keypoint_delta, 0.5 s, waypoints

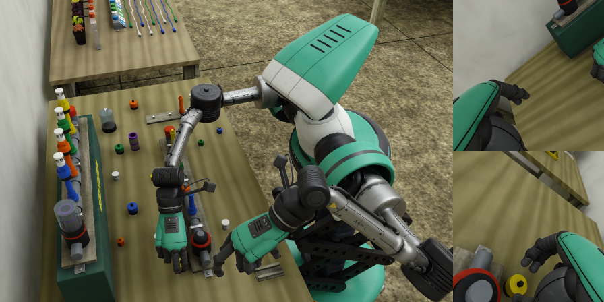R -123 956 653, 0 100 -3, 9 -4 -100, 37, tips 15 21 124, 24 73 125, 6 73 125, -10 40 66, -22 39 60. L 39 729 493, 0 100 0, 96 0 27, 96, tips 15 12 123, 24 -105 124, 6 -106 125, -10 -40 66, -21 -39 59. Base. Camera 1001, 0 67 75, 100 1 0

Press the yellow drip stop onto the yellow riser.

R501521499499499487496500516t500507500i500492500m500491500r500500501l500499500 L500500500t500500500i499500500m500500500r500500500l500500500 B500500500
